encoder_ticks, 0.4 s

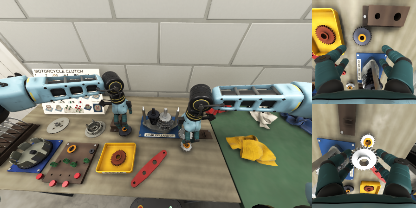R joints 111 50 -112 126 -82 77 70, 375 -151 125, 0 0 -100, -100 -6 0, 52, tips 19 -34 131, 19 34 131, -19 34 131, -19 -34 131. L joints 108 39 -112 102 -78 77 56, 472 144 124, 0 0 -100, 100 -6 0, 78, tips 19 47 131, 19 -47 131, -19 -48 131, -19 47 131. Torso joints 718. Base. Head -2 45. Camera 136 -4 561, 71 -3 -70, -4 -100 0
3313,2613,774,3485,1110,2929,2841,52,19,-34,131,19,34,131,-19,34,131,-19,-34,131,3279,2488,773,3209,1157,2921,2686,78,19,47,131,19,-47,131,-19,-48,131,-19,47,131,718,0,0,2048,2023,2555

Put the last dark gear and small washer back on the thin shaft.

3355,2448,869,3299,1242,3009,2613,37,19,-23,129,19,17,128,-19,18,128,-19,-18,128,3227,2518,730,3224,1095,2860,2668,78,19,47,131,19,-48,131,-19,-48,131,-19,48,131,718,0,0,2048,2024,2555
